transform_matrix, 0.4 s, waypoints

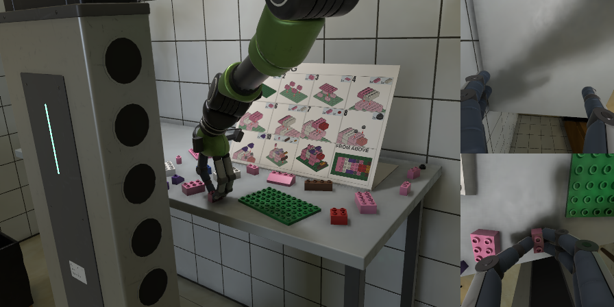R 163 -24 764, 0 -1 -100, -18 -98 1, 9, tips 0 -12 144, 12 14 146, -12 14 146. L 442 593 942, 0 0 -100, -100 0 0, 126, tips 0 75 145, 12 -74 147, -12 -74 147. Base. Camera -496 -613 1138, 74 60 -31, 62 -78 -6
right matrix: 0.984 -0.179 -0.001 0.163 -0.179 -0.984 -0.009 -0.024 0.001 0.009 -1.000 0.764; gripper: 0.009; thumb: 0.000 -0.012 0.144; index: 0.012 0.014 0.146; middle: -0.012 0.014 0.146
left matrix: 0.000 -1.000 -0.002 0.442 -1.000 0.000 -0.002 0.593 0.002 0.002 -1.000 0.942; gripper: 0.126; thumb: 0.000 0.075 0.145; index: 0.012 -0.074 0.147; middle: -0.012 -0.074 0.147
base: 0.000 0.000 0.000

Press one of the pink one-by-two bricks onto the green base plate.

right matrix: 0.990 -0.144 -0.001 0.166 -0.144 -0.989 -0.010 -0.027 0.000 0.010 -1.000 0.784; gripper: 0.000; thumb: 0.000 0.008 0.133; index: 0.012 -0.004 0.138; middle: -0.012 -0.004 0.138
left matrix: 0.000 -1.000 -0.002 0.442 -1.000 0.000 -0.001 0.593 0.001 0.002 -1.000 0.942
